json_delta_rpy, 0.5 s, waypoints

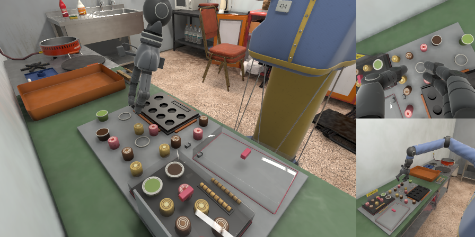R 862 -58 180, 40 4 -92, -31 -93 -18, 38, tips 0 -32 176, 15 29 178, -15 29 178. Camera 1048 424 490, -46 -66 -60, -81 59 -2

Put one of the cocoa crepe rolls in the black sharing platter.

{"arm": {"position": {"x": 30.5, "y": 14.7, "z": -38.0}, "rotation": {"roll": -3.6, "pitch": 2.9, "yaw": -8.2}, "grip": 0.26, "thumb": {"thumb_x": 0.0, "thumb_y": -1.0, "thumb_z": 0.0}, "index": {"index_x": 0.0, "index_y": 1.6, "index_z": 0.3}, "middle": {"middle_x": 0.0, "middle_y": 1.6, "middle_z": 0.3}}}
